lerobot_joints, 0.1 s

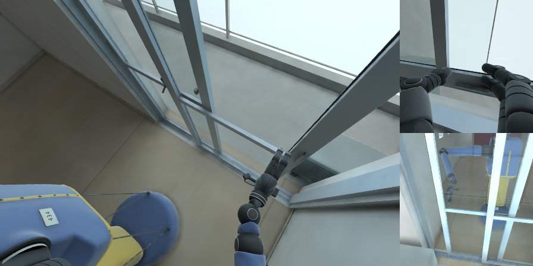R joints 96 89 -126 120 18 -29 81, 783 -572 943, 97 1 -24, 24 0 97, 66, tips 0 -45 177, 15 44 178, -15 44 178. Torso joints 633. Camera 502 -523 1739, 23 34 -91, 57 -81 -16
{"j1.pos": 95.8, "j2.pos": 89.3, "j3.pos": -125.6, "j4.pos": 119.6, "j5.pos": 18.1, "j6.pos": -28.6, "j7.pos": 80.9, "grip.pos": 43, "thumb_x.pos": 0.0, "thumb_y.pos": -45.1, "thumb_z.pos": 176.8, "index_x.pos": 15.2, "index_y.pos": 43.5, "index_z.pos": 178.1, "middle_x.pos": -15.2, "middle_y.pos": 43.5, "middle_z.pos": 178.1, "t1.pos": 632.7}

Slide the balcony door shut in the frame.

{"j1.pos": 95.7, "j2.pos": 89.4, "j3.pos": -124.8, "j4.pos": 117.6, "j5.pos": 17.1, "j6.pos": -27.1, "j7.pos": 82.0, "grip.pos": 43, "thumb_x.pos": 0.0, "thumb_y.pos": -45.3, "thumb_z.pos": 176.9, "index_x.pos": 15.2, "index_y.pos": 43.8, "index_z.pos": 178.1, "middle_x.pos": -15.2, "middle_y.pos": 43.8, "middle_z.pos": 178.1, "t1.pos": 632.7}
